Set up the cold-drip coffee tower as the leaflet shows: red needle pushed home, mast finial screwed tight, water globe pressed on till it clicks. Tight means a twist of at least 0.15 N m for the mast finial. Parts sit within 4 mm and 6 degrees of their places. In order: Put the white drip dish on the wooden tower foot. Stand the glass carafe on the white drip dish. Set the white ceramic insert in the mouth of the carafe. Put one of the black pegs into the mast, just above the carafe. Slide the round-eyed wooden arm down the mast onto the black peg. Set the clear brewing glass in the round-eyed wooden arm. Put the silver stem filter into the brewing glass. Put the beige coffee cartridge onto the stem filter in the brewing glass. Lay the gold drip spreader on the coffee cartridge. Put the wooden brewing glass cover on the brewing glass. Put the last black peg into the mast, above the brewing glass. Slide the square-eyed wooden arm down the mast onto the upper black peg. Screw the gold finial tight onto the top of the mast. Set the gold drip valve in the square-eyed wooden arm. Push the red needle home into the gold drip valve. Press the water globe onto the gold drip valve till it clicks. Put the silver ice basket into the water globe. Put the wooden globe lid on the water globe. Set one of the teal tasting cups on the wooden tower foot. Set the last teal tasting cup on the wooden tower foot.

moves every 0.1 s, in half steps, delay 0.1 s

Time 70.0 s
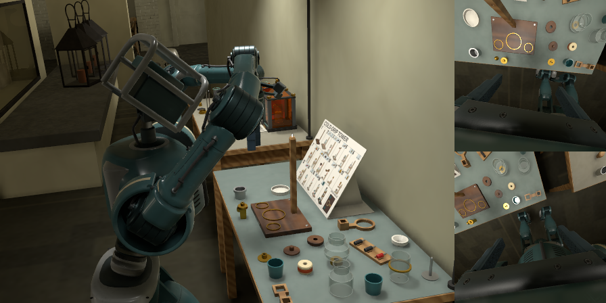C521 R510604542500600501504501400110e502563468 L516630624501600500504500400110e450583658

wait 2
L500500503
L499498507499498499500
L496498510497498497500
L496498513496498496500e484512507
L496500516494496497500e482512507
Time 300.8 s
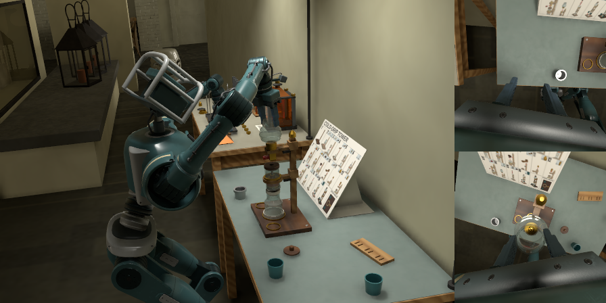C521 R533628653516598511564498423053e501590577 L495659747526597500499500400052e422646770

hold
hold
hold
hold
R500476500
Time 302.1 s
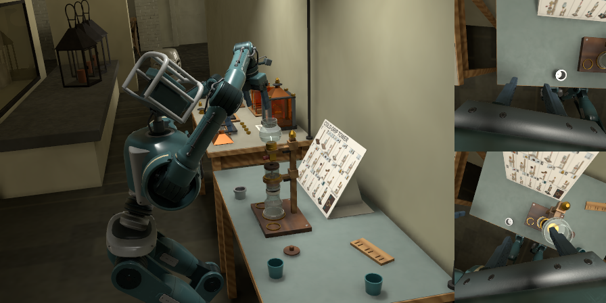C521 R522617671520596518571498430076e495586590 L495659747526597500500500400052e422646770

R463576565510484493500e508512514
R470592552510486493500e514514509
R474598542509486494500e518516507
R477600537510486496500e520518509
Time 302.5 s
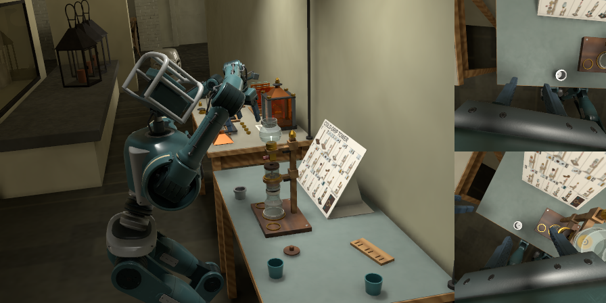C521 R515634684524593527579498438076e496588595 L495659747526597500499500400052e422646770

R480602534510488496500e518520513
R481602532509488494500e517522520
R480602531509486494500e515522524
R480602531510486496500e512522530
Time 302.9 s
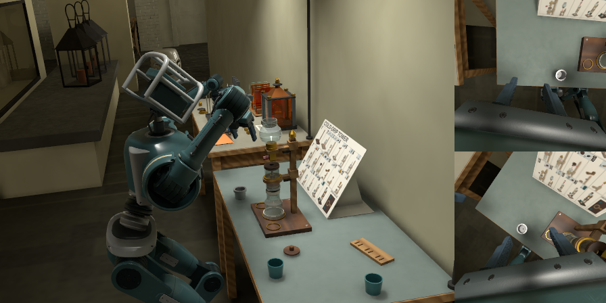C521 R510656692524590536584499446076e500592598 L495659747526597500499500400052e422646770

R480600531510486496500e508522537
R479600532510486496500e504524544
R479602532509486497500e500526551
R480604531509486497500e498532555
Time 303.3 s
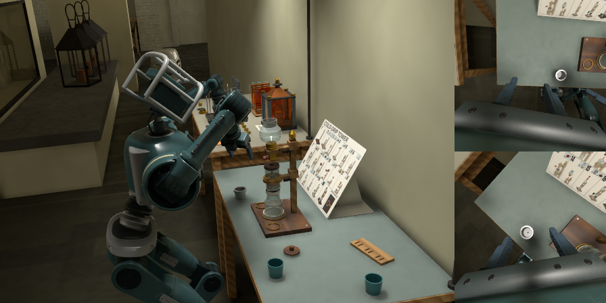C521 R506678699523587544590499456076e502597606 L495659747526597500499500400052e422646770

R483600531510488496500e515552550
R484594527509490497500e539578534
R487584521507490499500e551592520
R493564513e544584507
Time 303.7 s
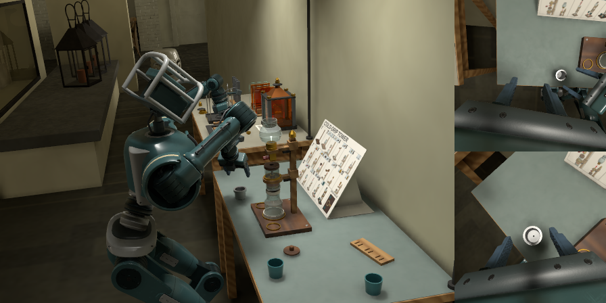C521 R502699705520584551593500464076e506609616 L495659747526597500499500400052e422646770

R499544507504498499500e530562502
R501522501e514534500
Re504510499
hold
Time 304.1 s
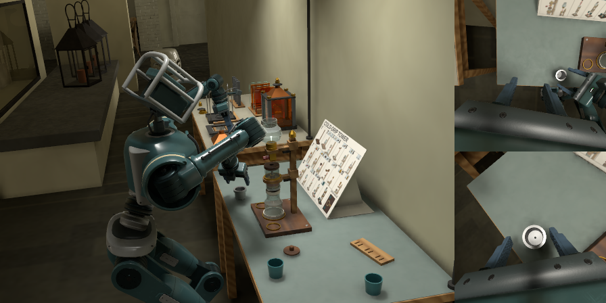C521 R501708706519582553594500466076e512622617 L495659747526597500499500400052e422646770

hold
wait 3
R507518501499502499500e511530500
R511538503500502497500e520552497
R508540503e520560497
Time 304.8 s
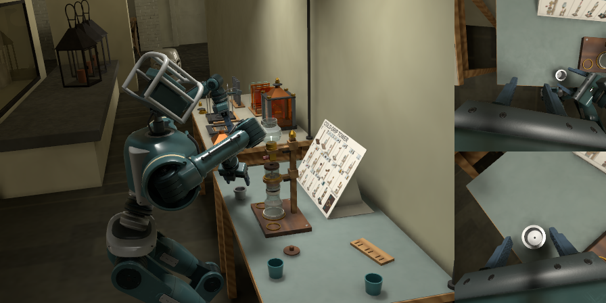C521 R502709706520582553594499465076e513624617 L495659747526597500499500400052e422646770

R504530501e516554496
R500516500e509532497
hold
R500500500
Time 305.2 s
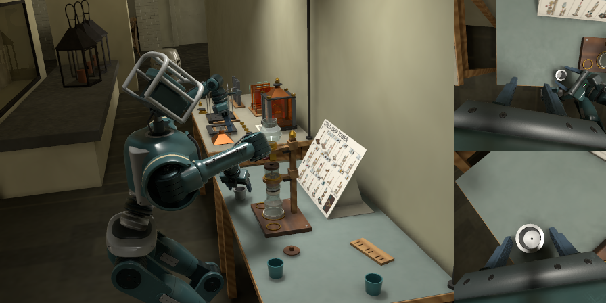C521 R503716707521582553594499465076e516635616 L495659747526597500499500400052e422646770

R500502500500500500460
R500500500500500500460
R500500500500500500460
R499500499500500500460
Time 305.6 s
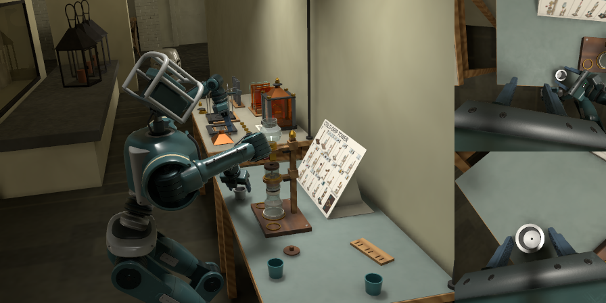C521 R503716707521582553594499465067e517635616 L495659747526597500499500400052e422646770

R500500500500500500460
R500500500500500500490
R500500500500500500490
R500500500500500500490
R500500500
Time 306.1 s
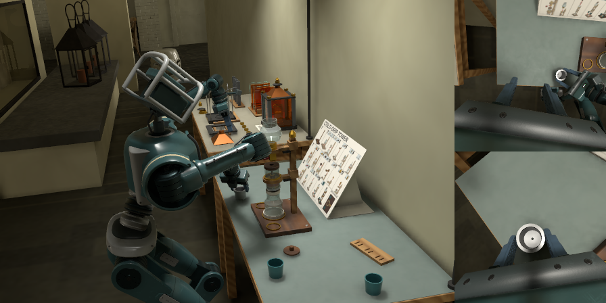C521 R503716707521582553594499465054e517635616 L495659747526597500499500400052e422646770

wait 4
R500480500
R500458497
R501444490
R504438484
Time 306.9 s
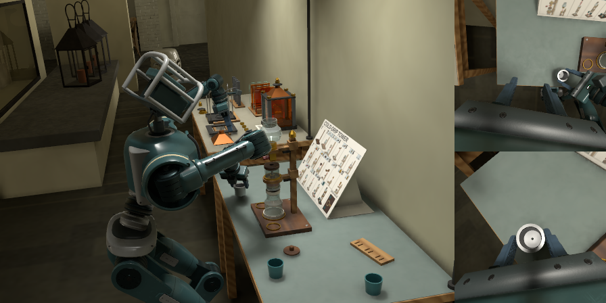C521 R503710706521582553594499465054e517632615 L495659747526597500499500400052e422646770

R506424475e499444465
R505412465
R506406458500500497500
R506406455
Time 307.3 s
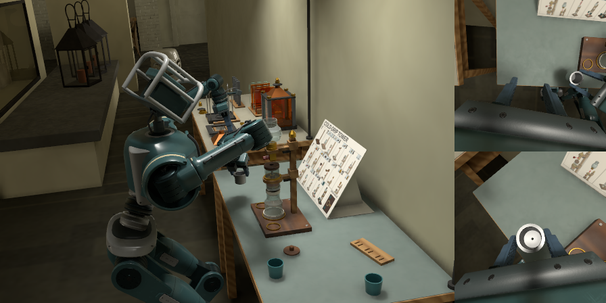C521 R504693700521582553594499465054e517621607 L495659747526597500499500400052e422646770

R506406455e492446435
R507406453e489450435
R507404453e488458433
R507404453e486466435
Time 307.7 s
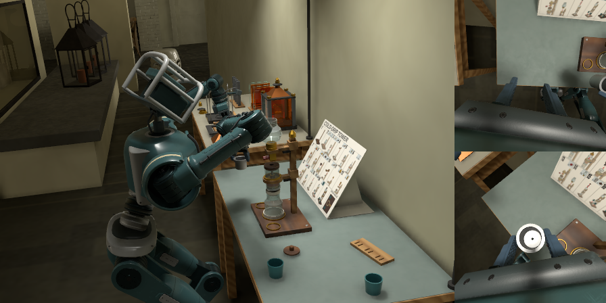C521 R505672690522582553593498465054e516610593 L495659747526597500499500400052e422646770

R507406453e486472438
R509406455500500497500e486476440
R509404455e482478445
R507406456e481480449
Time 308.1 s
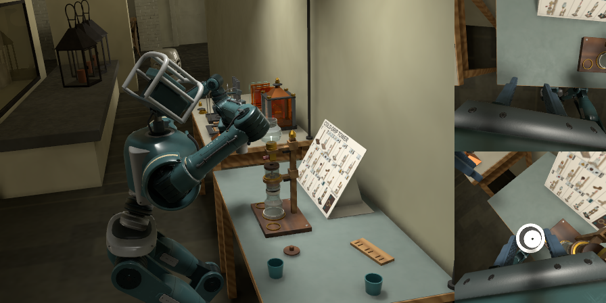C521 R507651680523581553594497465054e513603579 L495659747526597500499500400052e422646770

R507404456e481482452
R509406455500500500500e482484456
R510406453e481486460
R512406455e480486466
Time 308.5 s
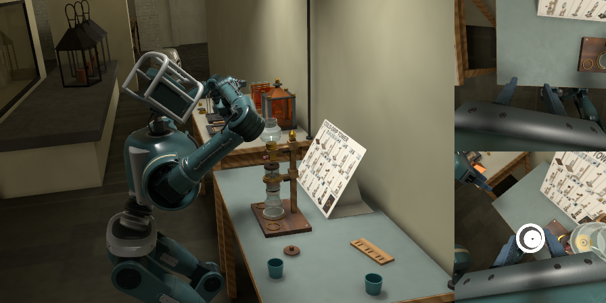C521 R508631670522581554594497465054e509599569 L495659747526597500499500400052e422646770

R519408453
R529412452500500497500
R548426455
R567444460
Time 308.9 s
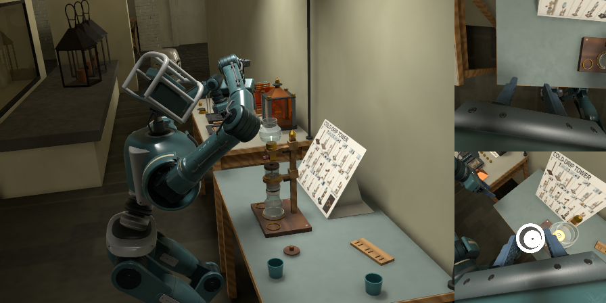C521 R513611660523581554594497465054e505597562 L495659747526597500499500400052e422646770

R581478468e509516486
R581506477501500499500e513520487
R557524486
R530526493
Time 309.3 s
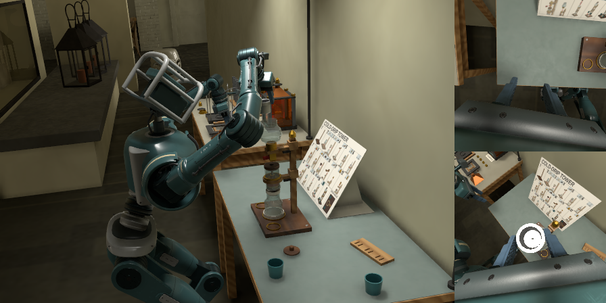C521 R528607654523581554594497466054e507600559 L495659747526597500499500400052e422646770

R510518499
hold
hold
hold
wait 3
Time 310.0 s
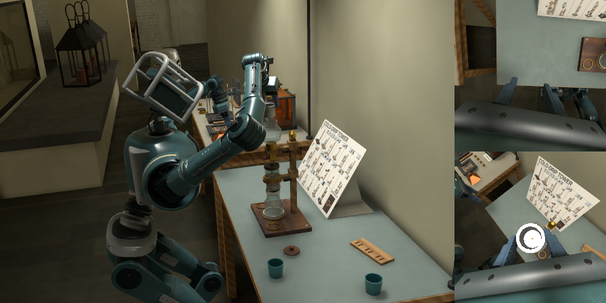C521 R532611653523581554594496465054e508603558 L495659747526597500499500400052e422646770

R501508501
R503514503
R503516500
R501516499
R501514499
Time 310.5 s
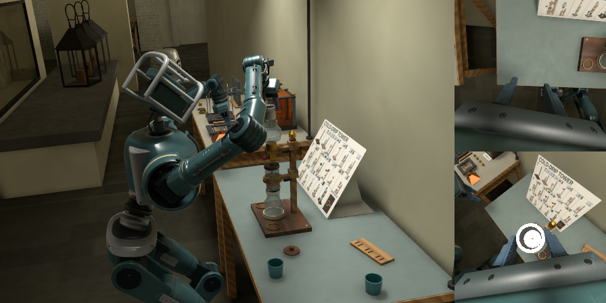C521 R532614653523581554594496465054e509604558 L495659747526597500499500400052e422646770

R501514501
R501518501
R500522500
R501524499
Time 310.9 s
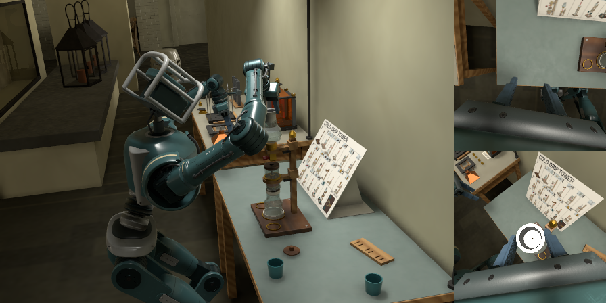C521 R532617653523581554594496465054e510605557 L495659747526597500499500400052e422646770

R500522500
R501520501
R501514501
R501508499
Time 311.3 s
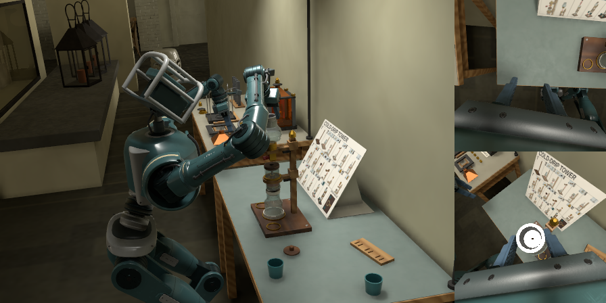C521 R532622653523581554594496465054e511607555 L495659747526597500499500400052e422646770

hold
hold
hold
R501502501500500500514
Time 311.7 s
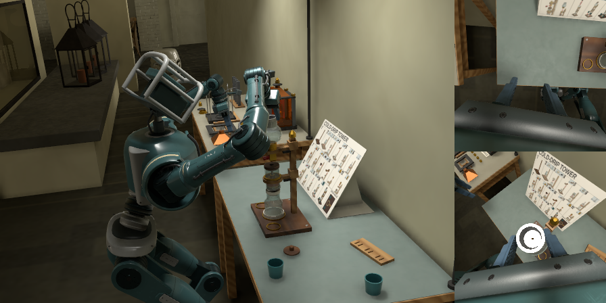C521 R532623653523581554594497465054e511608555 L495659747526597500499500400052e422646770

hold
hold
hold
hold
hold
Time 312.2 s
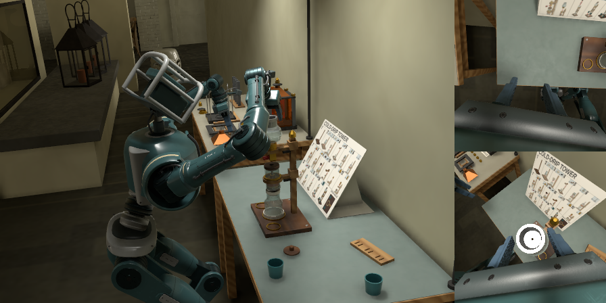C521 R533623653523581554594497465068e511608555 L495659747526597500499500400052e422646770

R500478500
R497454497e487476510
R480448486497504500500
R462458470496508501500
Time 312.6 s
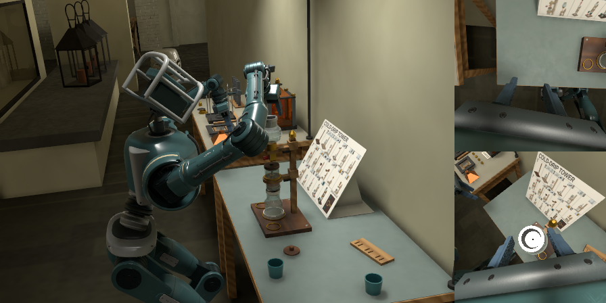C521 R532617653523581554594497465068e510606556 L495659747526597500499500400052e422646770

R448490450493512504500
R447526435489518506468
R468560430487518507500
R495582435490516507500e488530442
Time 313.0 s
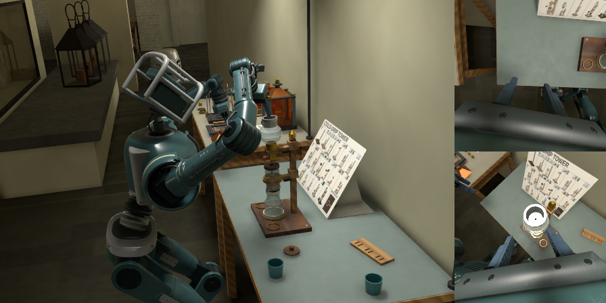C521 R522617641526585546589496455062e504603550 L495659747526597500499500400052e422646770

R513594442493512507500e492540443
R520594446493510504500e495544449
R524596451491512506500e498546458
R527596451491512506500e496546462
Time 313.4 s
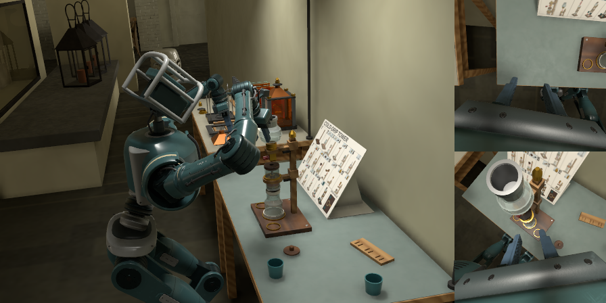C521 R524634630527588540586497448036e502611538 L495659747526597500499500400052e422646770

R527594451491512506500e495544463
R527594451493514507500e493544465
R526594452494514506500e492544469
R526596452493514504500e492544472
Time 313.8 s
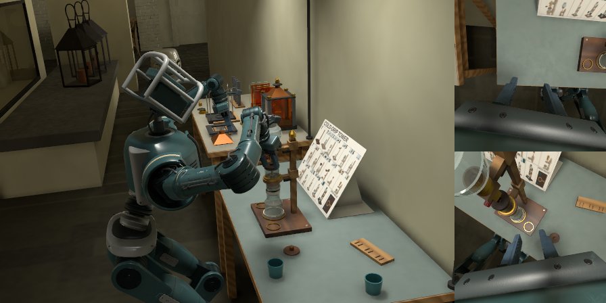C521 R530658618526591532580498439036e501621530 L495659747526597500499500400052e422646770

R527594451491514506500e492542474
R527594451493514507500e490540479
R527594454494514506500
R527594454494514506500
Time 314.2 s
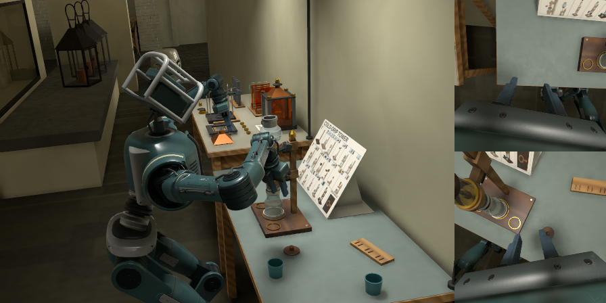C521 R536679608525594524573498432036e499630524 L495659747526597500499500400052e422646770

R526592452494512506500
R524592454494512506500
R522590462496512507500
R517582469497510506500e500522497
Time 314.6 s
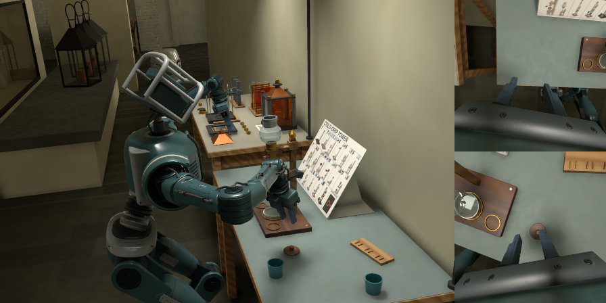C521 R541699598522596518566498425036e498639520 L495659747526597500499500400052e422646770

R510564482497506503500
R506542492
R501522499
hold
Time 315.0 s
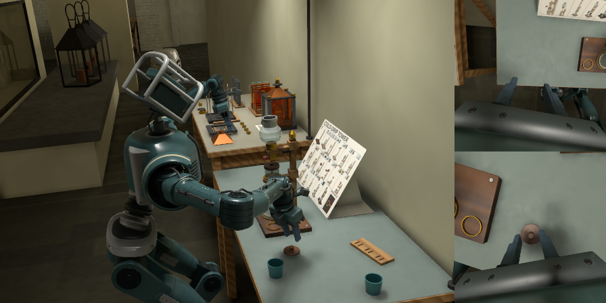C521 R543711594521597516564499423036e498643520 L495659747526597500499500400052e422646770

hold
hold
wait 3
R497514497
R494528497
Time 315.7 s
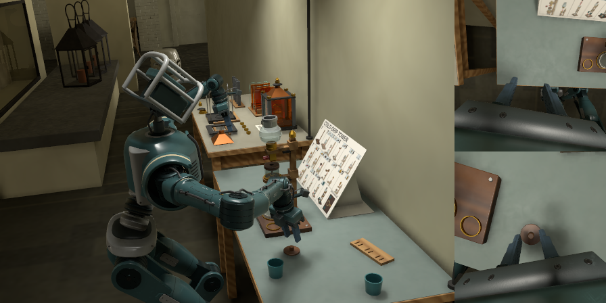C521 R543712594521597516564499423036e498643520 L495659747526597500499500400052e422646770

R493534499500500503500
R496532499
R499526499
R499520499
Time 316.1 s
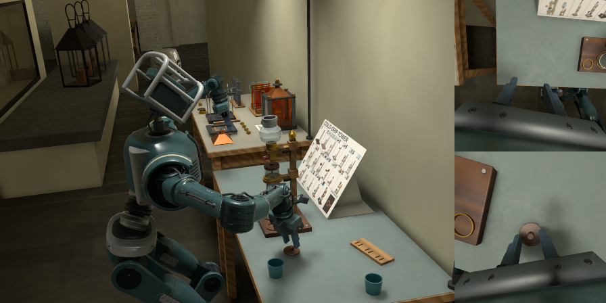C521 R542718594520597516564499423036e499645521 L495659747526597500499500400052e422646770

R500512500
hold
hold
R500498500500500500464
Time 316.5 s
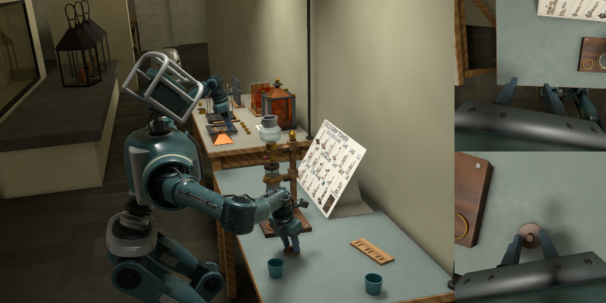C521 R542721594520597515564499423036e499646521 L495659747526597500499500400052e422646770

hold
R500500500
hold
hold
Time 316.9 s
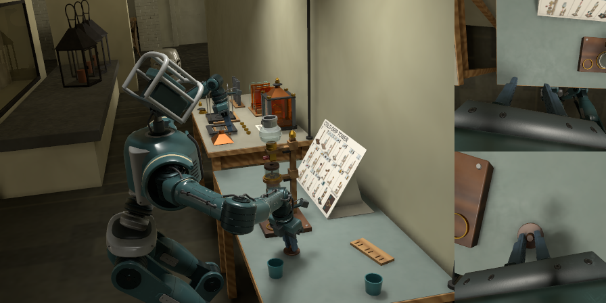C521 R542721594520597515564499423016e499646521 L495659747526597500499500400052e422646770

hold
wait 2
R499480501
R497458503
R494444508e499474501
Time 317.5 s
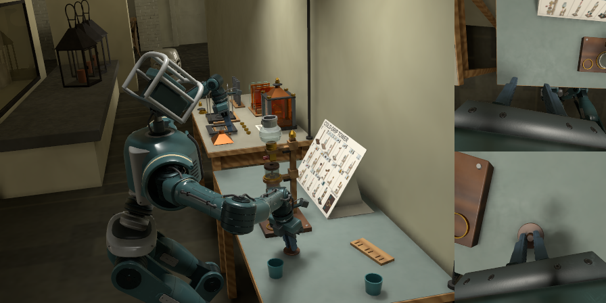C521 R542719594520597516564499423014e499646521 L495659747526597500499500400052e422646770

R493438515
R487424524499500499500
R480412534
R477406539
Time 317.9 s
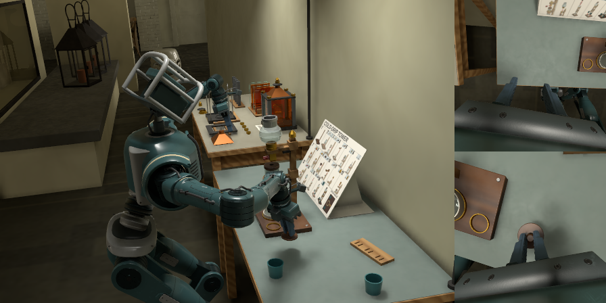C521 R540705597520597515564499423014e499641521 L495659747526597500499500400052e422646770

R477406542
R477406542e515452524
R477406542501500499500e513448527
R477406542e512448533
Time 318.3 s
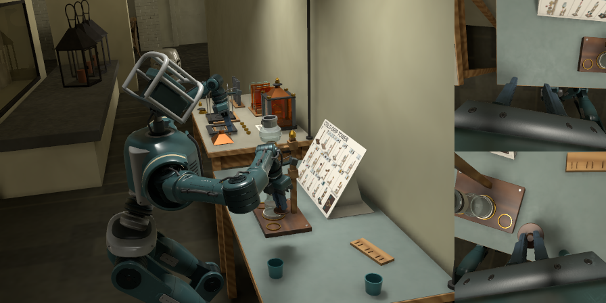C521 R535685606521597515563498423014e502632526 L495659747526597500499500400052e422646770

R477408542e512448535
R477406542
R476406544
R477408542
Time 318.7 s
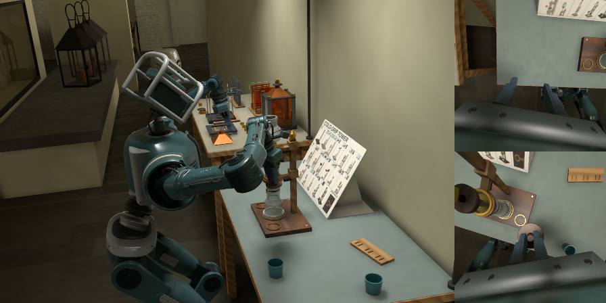C521 R530664615522596516563498423014e505620533 L495659747526597500499500400052e422646770

R478408544
R478406544501500499500e495444547
R477406542e491442548
R477406542e491446551
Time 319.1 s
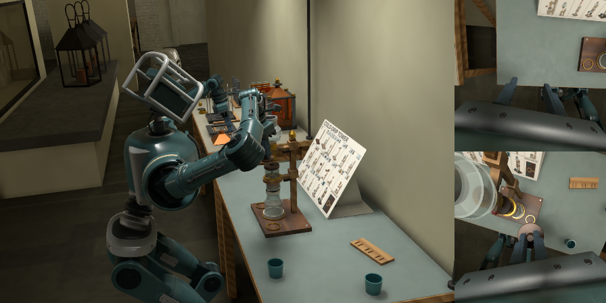C521 R525644625522596516563499423014e505609544 L495659747526597500500500400052e422646770

R480406545e491450556
R483406548e487452561
R488410551501498499500e487454566
R504416558e488460576
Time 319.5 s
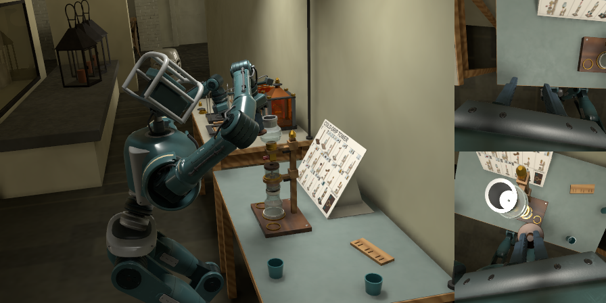C521 R521623634522596516563499423014e503598556 L495659747526597500500500400052e422646770

R525430562500500497500e492468583
R548466563e502486576
R562502554e512502561
R551524537
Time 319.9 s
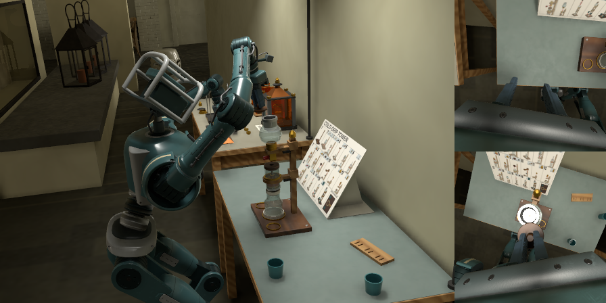C521 R525609647523596516564498423014e501591573 L495659747526597500500500400052e422646770

R527530519
R508520506
R504508499501500499500
hold
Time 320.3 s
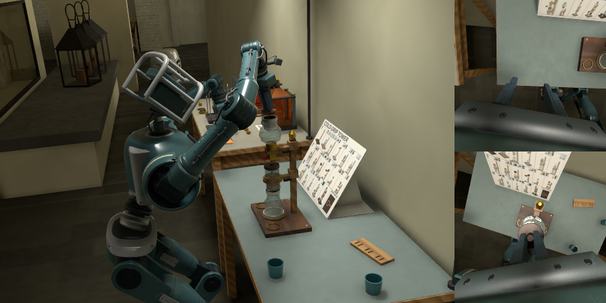C521 R532613652523596517564498423014e504593577 L495659747526597500499500400052e422646770

hold
hold
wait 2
R500508500
R501514501
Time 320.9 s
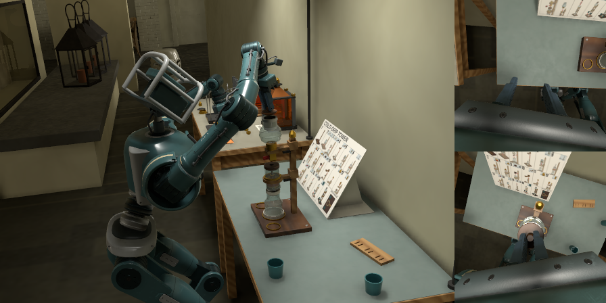C521 R532614652524596517564498423014e504593577 L495659747526597500499500400052e422646770

R501516501
R500514500
R500514500
R501512499
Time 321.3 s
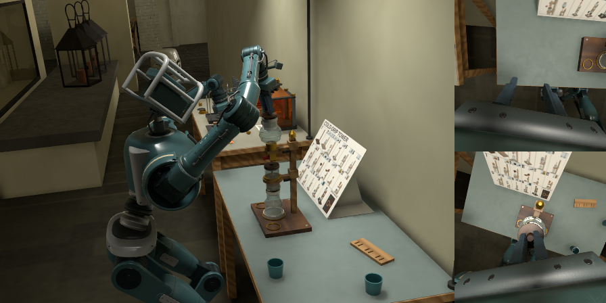C521 R532617652524596517564498423014e505594576 L495659747526597500499500400052e422646770

R501508499
hold
hold
R501500501500500500514
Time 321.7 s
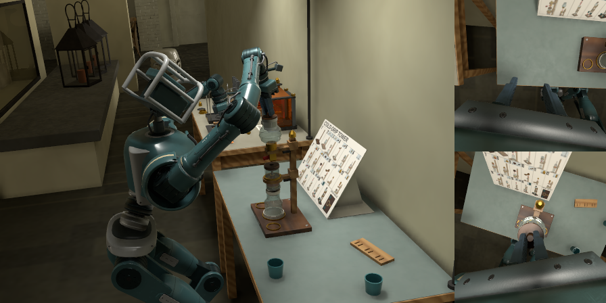C521 R532618652524596517564498423014e506595575 L495659747526597500499500400052e422646770

hold
hold
hold
hold
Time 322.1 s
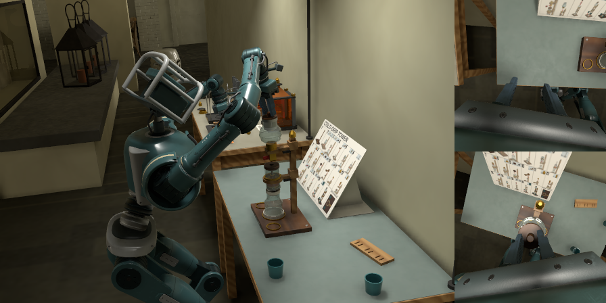C521 R533618652524596517564498423028e506595575 L495659747526597500499500400052e422646770

hold
R500476500
R500454497
R499446479501498499500
R498458455503494497500
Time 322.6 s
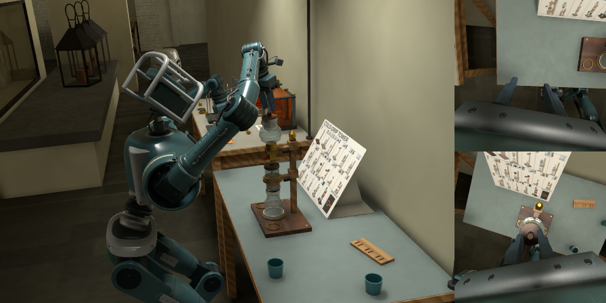C521 R532612652524596517564498423028e505594577 L495659747526597500500500400052e422646770

R496492428504488496500e494508422
R495530415506484494540e499528391
R495558415506486494540
R495572421506488494540
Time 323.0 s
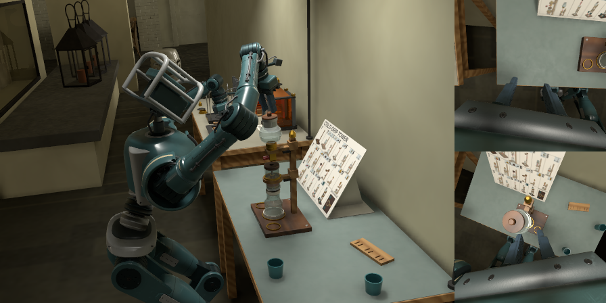C521 R532613636526594523570498429034e504596562 L495659747526597500499500400052e422646770

R495578426504490496534
R495580429503490497500
R493582431504490499500e478564412
R495584432506488497500e468566413
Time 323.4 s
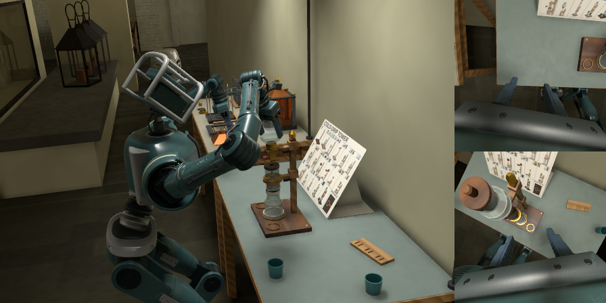C521 R531630620527592529576498435070e503609540 L495659747526597500499500400052e422646770

R495584432504488496500
R495584432504488496500
R495582432506488497500
R495582432506488497500
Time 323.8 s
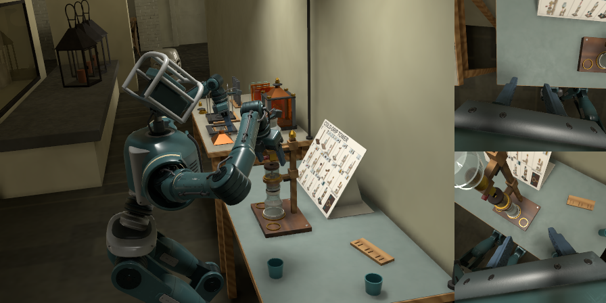C521 R529649606527590535581499442072e495625522 L495659747526597500499500400052e422646770

R495582432506488497500
R495584432506488497500
R495584432506488497500
R493582433504488496500
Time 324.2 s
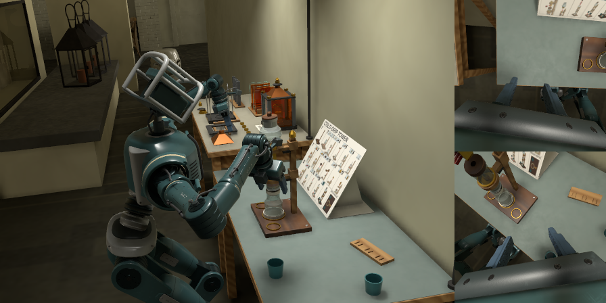C521 R528667591525588542586499450072e479640509 L495659747526597500499500400052e422646770

R493582433504488496500
R495582432506488497500
R495582429506488497500e419524492
R495584432506490497500e434522498
